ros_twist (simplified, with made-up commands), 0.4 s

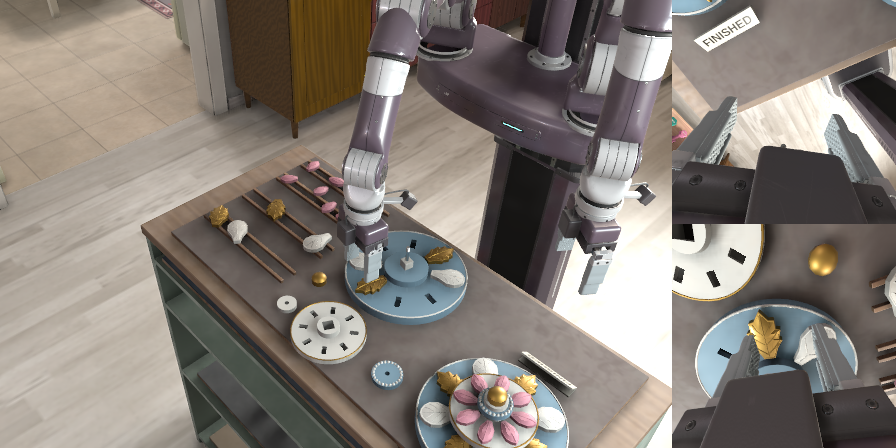R 489 13 944, 0 -1 -100, -20 -98 1, 57. L 293 328 1040, 0 0 -100, -58 -81 0, 94. Base. Camera 1132 649 1834, -51 -56 -66, -74 67 0

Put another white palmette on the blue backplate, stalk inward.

right_twist: {linear: {x: -0.008, y: -0.231, z: 0.015}, angular: {x: 0.01, y: 0.02, z: 0.13}}
right_gripper: {position: 0.057}
left_twist: {linear: {x: 0.000, y: -0.001, z: 0.000}, angular: {x: 0.00, y: 0.00, z: 0.00}}
left_gripper: {position: 0.094}
cmd_vel: {linear: {x: 0.000, y: 0.000}, angular: {z: 0.000}}
